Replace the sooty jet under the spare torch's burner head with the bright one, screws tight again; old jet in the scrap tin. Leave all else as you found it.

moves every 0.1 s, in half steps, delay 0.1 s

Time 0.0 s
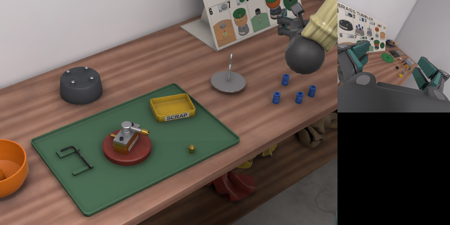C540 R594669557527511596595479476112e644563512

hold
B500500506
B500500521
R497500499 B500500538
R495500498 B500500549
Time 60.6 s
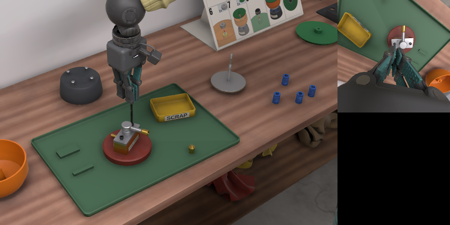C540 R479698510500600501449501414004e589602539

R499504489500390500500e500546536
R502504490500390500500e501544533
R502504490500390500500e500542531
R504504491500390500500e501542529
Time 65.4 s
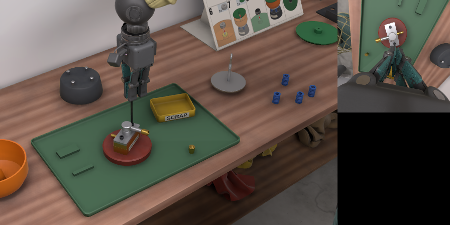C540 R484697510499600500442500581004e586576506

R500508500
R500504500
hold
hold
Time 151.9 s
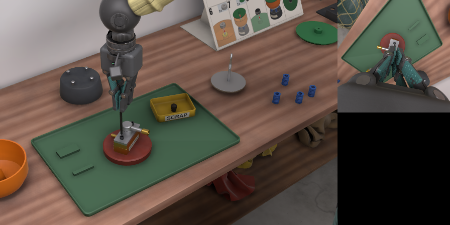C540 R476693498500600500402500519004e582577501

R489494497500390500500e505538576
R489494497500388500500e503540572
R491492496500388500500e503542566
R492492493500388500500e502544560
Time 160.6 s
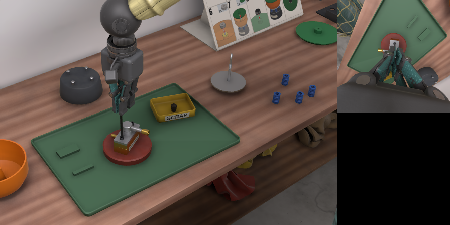C540 R477696498500600501406499535004e581579505

R487500497500390500500e503544575
R489500497500390500500e503546571
R491500496500388500500e500548565
R492500493500388500500e499548559
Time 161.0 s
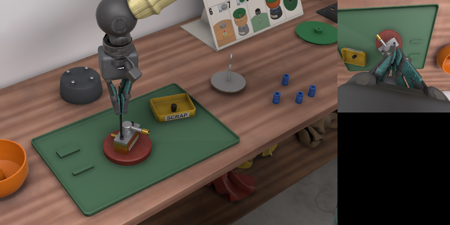C540 R474696498499600501412500453004e582589521

R493500490500390500500e496550554
R495500489500390500500e496550549
R497500490500388500500e496548545
R501500488500388500500e496546540
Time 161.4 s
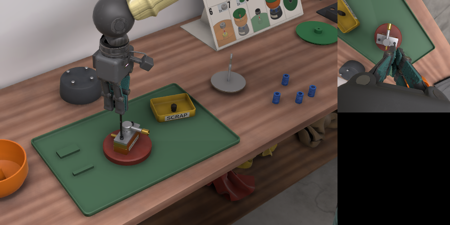C540 R473696496499600500476500403004e582600532

R503500487500388500500e497546538
R503500487500388500500e495546534
R504500491500390500500e497544533
R507500492500390500500e499542530
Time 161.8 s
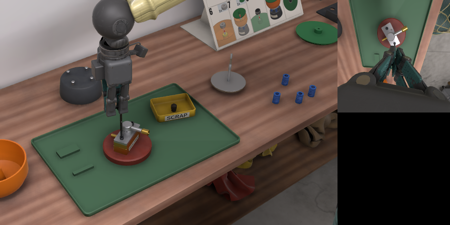C540 R473696493499600500557500418004e581610540

R510500493500390500500e499542528
R511500495500392500500e500540527
R512500496500394500500e501536524
R512502501502394499500e500536522
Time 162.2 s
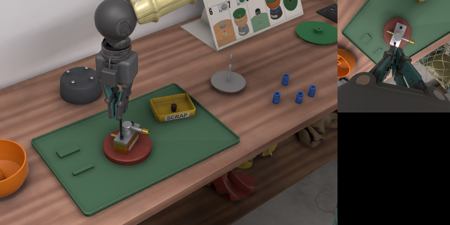C540 R475696492500600499599500486004e582618546

R511500503500394500500e503536523
R509500504500394500500e502536521
R509502504500394500500e501536520
R507500505500396500500e502532517
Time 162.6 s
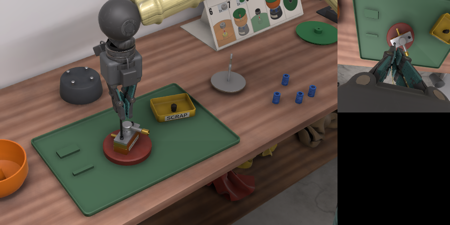C540 R478696493500600500578500562004e583626551

R506500508500398500500e501530515
R505500509500398500500e501532515
R503500510500398500500e500530513
R499500507500410500500e500524509
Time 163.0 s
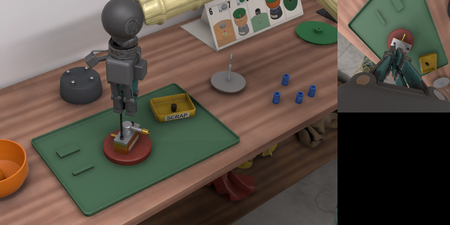C540 R479696495500600500513500599004e583633554

R499500507502430499500
R499502503500456500500
R500504500500480500500e500510504
R500508500
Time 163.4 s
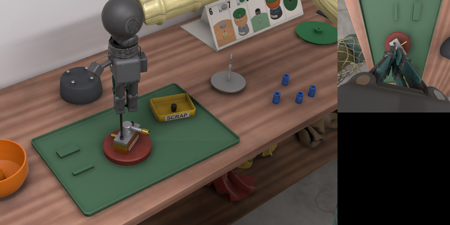C540 R479696496500600501468500595004e583635555

R500510500
R500508500
R500504500
hold
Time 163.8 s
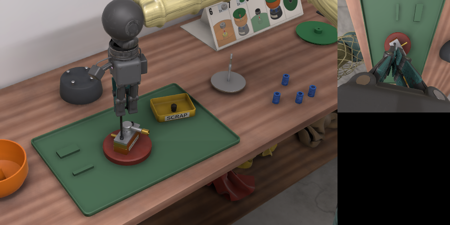C540 R479697496500600501467499594004e583636555

hold
R501504497500526500500
R502504495500552500500e500490496
R500504491502576499500
R497504490502594499500e496478488
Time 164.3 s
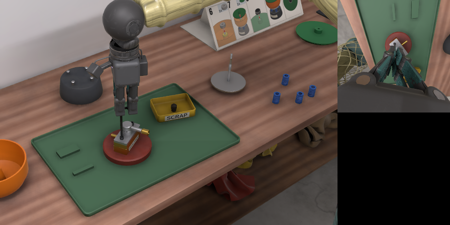C540 R479697495500600501492499600004e583633554

R497504490500604500500e496476488
R495504491500606500500e497472486
R494504492500606500500e495470482
R492504493500606500500e494468480
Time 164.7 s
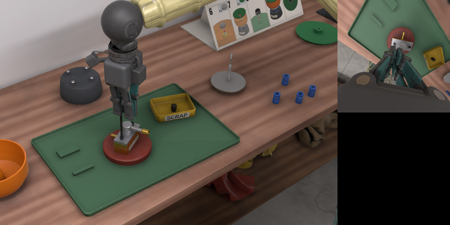C540 R478697493501600500564500577004e582627551

R490504494500608500500e493466479
R489504497500608500500e495466478
R489504497500608500500e495466478
R488504499502608499500e494466476
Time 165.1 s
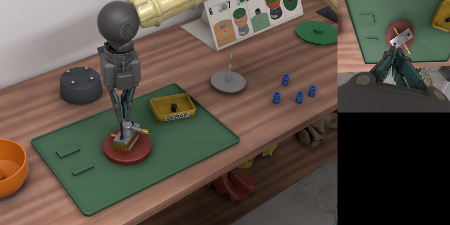C540 R476697492500600499600500508004e582620546

R489504501502608499500e496464475
R491504505500608500500e500460473
R492504506501610502500e499458471
R493504508500612500500e498460470
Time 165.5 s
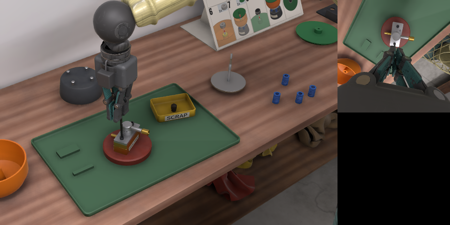C540 R474697493500600499574500433004e581612541

R494504510500612500500e499458467
R496504509502612499500e500456464
R498504510502612499500e500454462
R501504511500614500500e501452459
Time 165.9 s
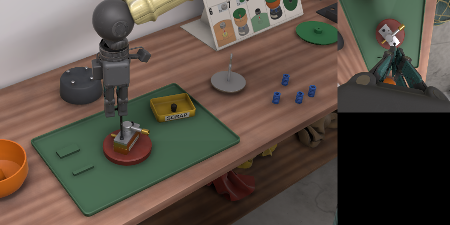C540 R473697495499600500500500400004e581602534

R504504512500616500500e503450453
R506504508500616500500e500450448
R508504507502616499500e500450444
R509504504502616499500e498448436
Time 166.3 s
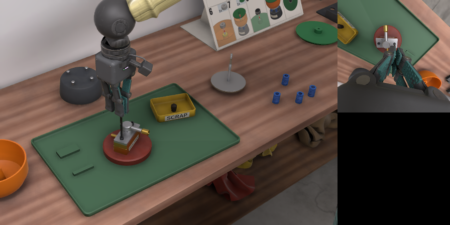C540 R474697497499600500423499436004e582591523

R511504503502618499500e498450431
R510504502502602499500e497456437
R509504500502578499500e497466445
R504500500502548499500
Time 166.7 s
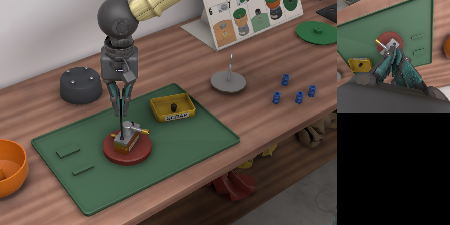C540 R476697498499600500400499510004e581582511

R502492499502520499500
R498488501502488499500
R496490500501460502500
R493498499500430500500e504528547
